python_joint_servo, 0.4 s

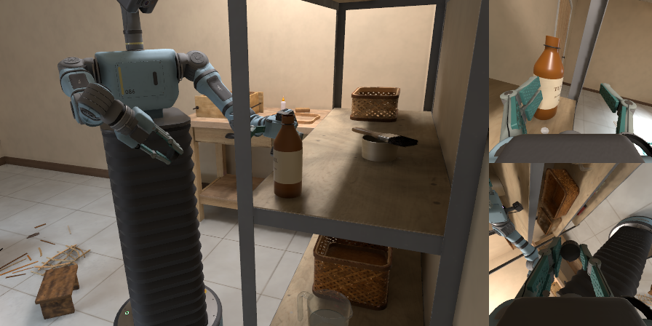R joints 70 -7 39 47 -111 23, 508 5 1172, -21 69 -69, -9 -72 -69, 32. L joints 41 22 63 95 -48 -58, 656 234 1212, 80 -60 2, -59 -78 21, 100. Torso joints 487. Camera 1443 -146 1454, -88 34 -33, 37 93 -4
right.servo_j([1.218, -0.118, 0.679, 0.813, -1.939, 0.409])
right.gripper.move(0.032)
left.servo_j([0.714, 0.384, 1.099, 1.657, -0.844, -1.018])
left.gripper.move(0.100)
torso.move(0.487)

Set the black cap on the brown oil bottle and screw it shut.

right.servo_j([1.265, -0.142, 0.622, 0.655, -1.935, 0.327])
right.gripper.move(0.000)
left.servo_j([0.812, 0.342, 0.986, 1.454, -0.823, -1.000])
